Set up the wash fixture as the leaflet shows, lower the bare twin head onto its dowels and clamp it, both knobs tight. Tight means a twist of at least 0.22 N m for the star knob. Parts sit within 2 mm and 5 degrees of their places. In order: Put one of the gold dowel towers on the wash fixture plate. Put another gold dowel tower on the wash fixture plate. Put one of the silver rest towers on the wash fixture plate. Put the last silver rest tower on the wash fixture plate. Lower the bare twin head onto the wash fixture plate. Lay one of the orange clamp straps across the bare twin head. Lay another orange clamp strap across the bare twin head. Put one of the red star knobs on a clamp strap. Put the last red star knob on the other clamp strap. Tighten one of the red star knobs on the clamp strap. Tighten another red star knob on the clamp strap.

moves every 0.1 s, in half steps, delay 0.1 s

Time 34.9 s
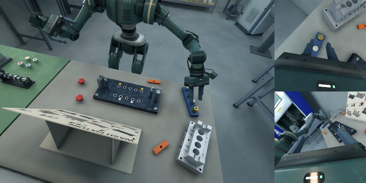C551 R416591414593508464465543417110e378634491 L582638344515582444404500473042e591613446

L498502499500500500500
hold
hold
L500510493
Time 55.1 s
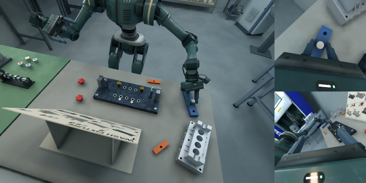C551 R416591414593507464465543417110e378634491 L583651348517579441404500472040e592617453

hold
hold
hold
hold
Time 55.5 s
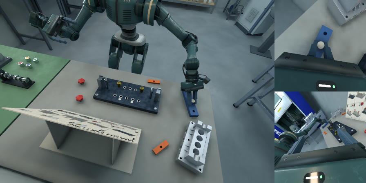C551 R416591414593507464465543417110e378634491 L583651348517579441404500472021e592617453

hold
L499472502
L493444503500502500500
L467430511500510500500
L438436522500518500500
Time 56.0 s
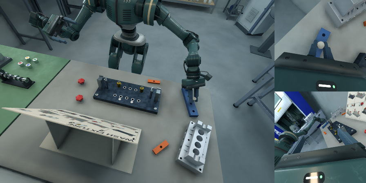C551 R416591414593508464465543417110e378634491 L582644349517579441404500474021e593615452

L415450530500524500500
L403462532500528500500
L399470534500530500500
L398470535500530500500
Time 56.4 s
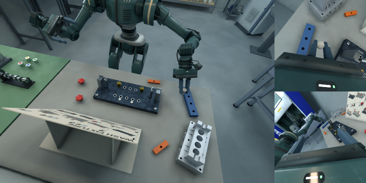C551 R416591414593507464465543417110e378634491 L564634354506579439400501491021e595611452

L396470536500530500500
L397470534500530500500
L397470534500532503500
L397472534500532503500
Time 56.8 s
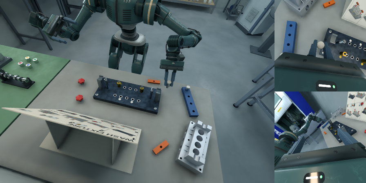C551 R416591414593507464465543417110e378634491 L542628361493579439401501512021e594609449

L395480526500532500500e463522459
L392490513500532500500e447536450
L392508496499532502500
L394522483499530502500
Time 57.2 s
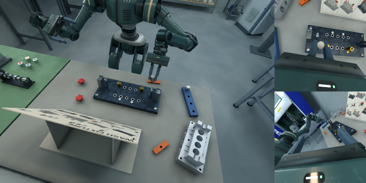C551 R416591414593508464465543417110e378634491 L520624366479579442406501535021e587613440

L397530475499530502500
L398532474500530500500
L398534474500528500500
L401534473499528502500
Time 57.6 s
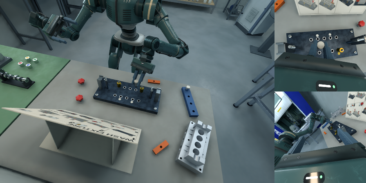C551 R416591414593508464465543417110e378634491 L499631361467579448416501554021e572620431

L413534477499526502500
L430534481499520502500
L457536489499512502500
L480536493500506500500
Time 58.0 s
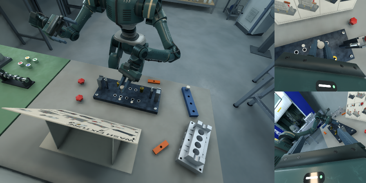C551 R416591414593508464465543417110e378634491 L482638356459579454426501567021e559624425

L497524498
L500510500
hold
hold
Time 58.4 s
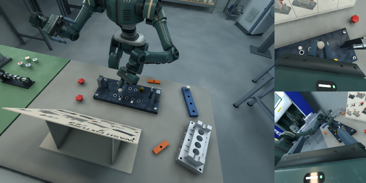C551 R416591414593508464465543417110e378634491 L480642356458579455427501569021e558626425

hold
L500502500
L500506500
L500508500
L500510500
L500510500
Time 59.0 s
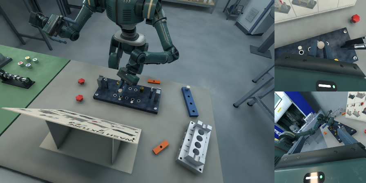C551 R416591414593507464465543417110e378634491 L480644356458579455427500568021e558626425

L500510500
L500508500
L500510500
L500510500
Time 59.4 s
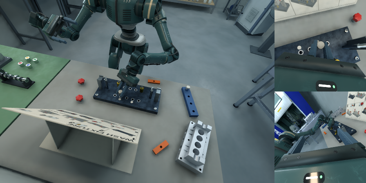C551 R416591414593507464465543417110e378634491 L480646356458579455427500568021e558627426

L500510500
L500510500
L500512500
L500512500
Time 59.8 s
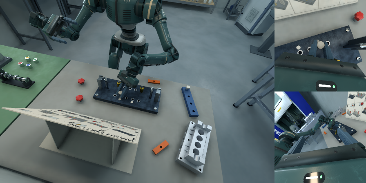C551 R416591414593507464465543417110e378634491 L480648356458579455427501568021e558628427

L500510500
L500508500
L500508500
L500506500
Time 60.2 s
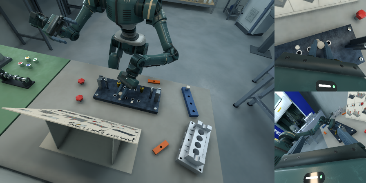C551 R416591414593507464465543417110e378634491 L480650356458579455427501568021e558628427

hold
hold
L500502500502500501521
L500500500
hold
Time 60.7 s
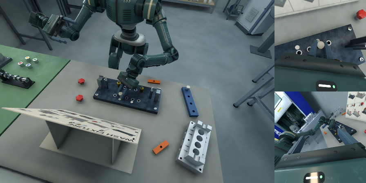C551 R416591414593507464465543417110e378634491 L480650356458579455427500568021e558628427

L503494500
L511474508
L526454516
L554448524500490497500
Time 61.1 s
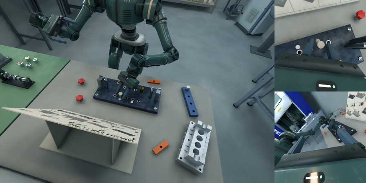C551 R416591414593507464465543417110e378634491 L481648356458579455427500568042e559628427

L579456527501478498500e557484524
L596466527503470500500
L602472526502468501500
L605472526501468498500
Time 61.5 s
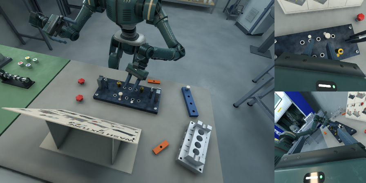C551 R416591414593507465465543417110e378634491 L496639362464579451419500559042e570624432

L606474527501468498500
L606474527503468500500
L606476527503468500500e572442554
L602476526503470500500e565438557
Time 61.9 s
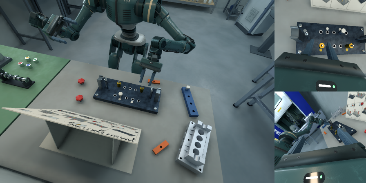C551 R416591414593507465465543417110e378634491 L517633367476579444408500539042e586615441

L597476526501470498500e554452558
L597478526501470498500e532494558
L602484526503468500500
L609500524503468500500
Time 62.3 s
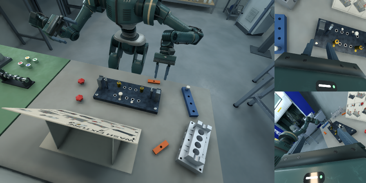C551 R416591414593507465465543417110e378634491 L537628373489580441402500518042e597607453

L611518520501466498500
L608534518501466498500
L603544517501466498500
L594544516503470500500
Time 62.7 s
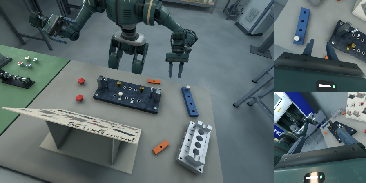C551 R416591414593507464465543417110e378634491 L559630378502580441400499496042e596620466

L584540513503474500500
L568532512501478498500
L552526510500482500500
L531514505500490500500
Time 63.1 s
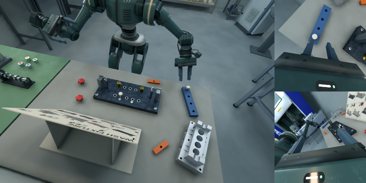C551 R416591414593507464465543417110e378634491 L576638381513581443403499477042e594626475

hold
hold
hold
L503516490
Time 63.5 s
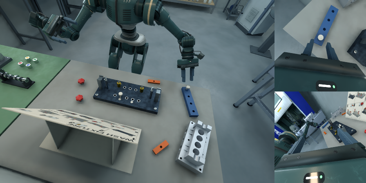C551 R416591414593507464465543417110e378634491 L580640381515581444404499473042e593628477

L505532476500500497500
L507542470
L507542470
L506536475
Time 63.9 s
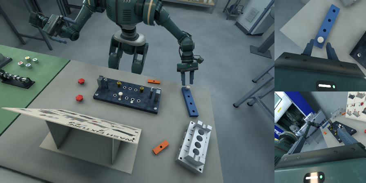C551 R416591414593508464465543417110e378634491 L581645378516581444404501473042e593628476

L505528479
L503516490
hold
hold
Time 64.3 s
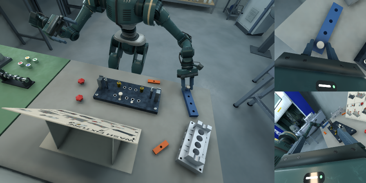C551 R416591414593508464465543417110e378634491 L582651373516581443404501473042e592628474

hold
hold
L500502500502500501460
L500502500502500501460
L500502500500500500461
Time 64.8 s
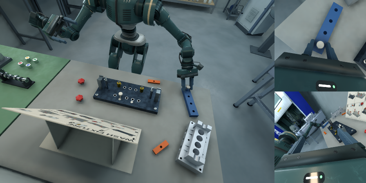C551 R416591414593507464465543417110e378634491 L582651373516581444404500473035e592628474

hold
hold
hold
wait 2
L498470499
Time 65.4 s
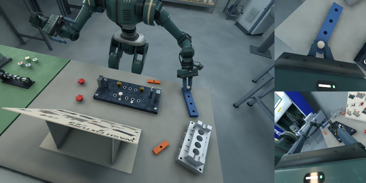C551 R416591414593507464465543417110e378634491 L582651373516581443404500473021e592628474

L491440499
L461426496500506500500
L425436495500512500500
L400450492500516500500
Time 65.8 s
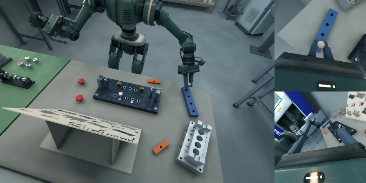C551 R416591414593507464465543417110e378634491 L579642373515581443403500475021e594625470

L390460492500518500500e509454443
L387466493500518500500
L387468493499518502500
L391470493500518503500
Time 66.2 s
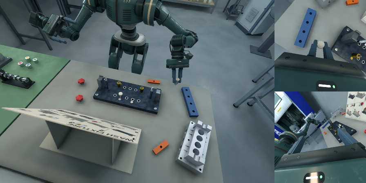C551 R416591414593508464465543417110e378634491 L557633371509581442401501486021e595616458

L399470494500516503500e473480431
L398472491499516502500e446520427
L390476485499518502500e424542424
L389492472500520500500e416542428
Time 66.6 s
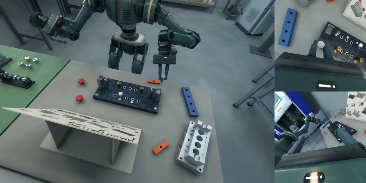C551 R416591414593508464465543417110e378634491 L536627370502581442400500497021e590612444

L394514459500520500500e417540441
L403536450499520502500
L409546445499520502500
L418548446497516500500
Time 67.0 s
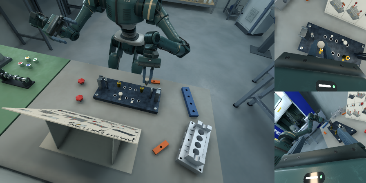C551 R416591414593508464465543417110e378634491 L514629362494581442401500511021e573620431

L429546451497514500500
L451546465499510502500
L474546481499506502500
L492534494
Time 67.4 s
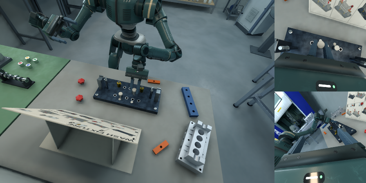C551 R416591414593508464465543417110e378634491 L499639352488581443402500521021e561624426

hold
L501502498
hold
hold
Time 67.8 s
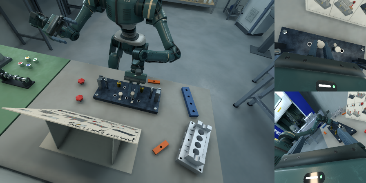C551 R416591414593507464465543417110e378634491 L498643351487581443403500522021e560625427

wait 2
L502502501
L503506500
L503510500
L502512501503500500500
L502512501
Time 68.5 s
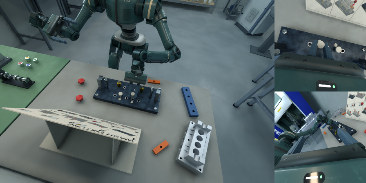C551 R416591414593507464465543417110e378634491 L498644351487581443403500522021e561626427

L500510500
L500510500
L500510500
L500512500
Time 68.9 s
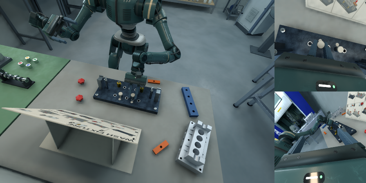C551 R416591414593507464465543417110e378634491 L498647351487582444403500522021e561626427

L500512500
L500512500
L500512500
L500512500
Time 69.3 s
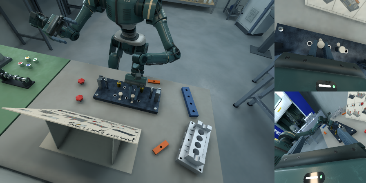C551 R416591414593507464465543417110e378634491 L498649351487582444403500522021e561627428

L500510500
hold
hold
L502502501500500500521
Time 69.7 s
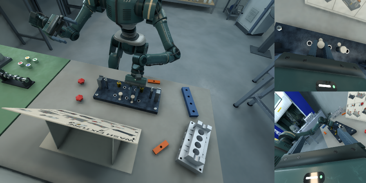C551 R416591414593507464465543417110e378634491 L498651351487581443403500522021e561628429

L502500501
hold
L503496500
L504474508
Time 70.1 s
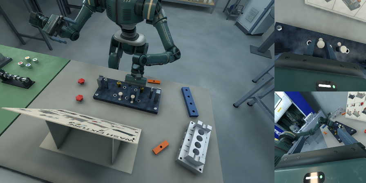C551 R416591414593507464465543417110e378634491 L499651352487581443403500522039e561628429

L504450515500502500500
L501440508504510498500
L499444494507518497500
L498456486507518497500
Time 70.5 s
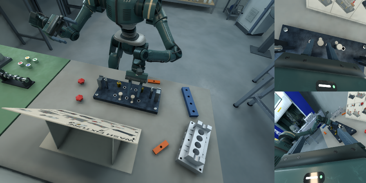C551 R416591414593507464465543417110e378634491 L499642354486582444403500525042e563625427

L499470487504514498500
L497484493501508498500
L500494497501504498500
L500500500
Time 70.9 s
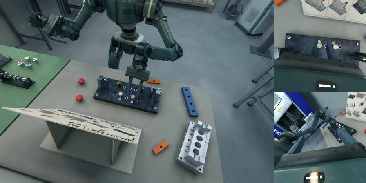C551 R416591414593507464465543417110e378634491 L499635351482584448406501535042e561620424

hold
hold
hold
R500496500 L500496500
R500486500e500486500 L500486500e497490500
